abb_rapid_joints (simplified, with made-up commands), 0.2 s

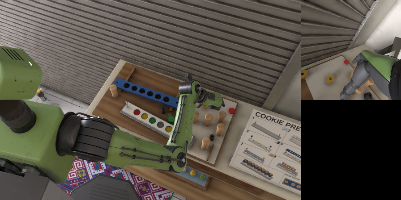R joints 12 37 91 -87 75, 498 -492 102, 11 -2 -99, 24 -97 5, 69, tips 15 -10 124, 15 104 124, 6 44 74, -10 40 66. Torso joints 802. Base. Camera -185 -423 1210, 50 16 -85, 24 -97 -4
MoveAbsJ [12.2,37.0,90.5,-87.0,75.1], v10, fine, tool0;
g_MoveTo 69.0;
Set_thumb [15.1,-10.1,123.7];
Set_index [15.0,104.1,124.2];
Set_middle [5.9,43.7,73.8];
Set_ring [-9.7,40.1,66.0];
Set_torso [802.5];
Set_base [0.0,0.0,0.0];

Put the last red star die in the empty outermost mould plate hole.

g_MoveTo 69.7;
Set_thumb [14.9,-11.6,123.4];
Set_index [15.2,105.4,123.8];
Set_middle [5.9,43.7,73.7];
Set_ring [-9.7,39.9,66.5];
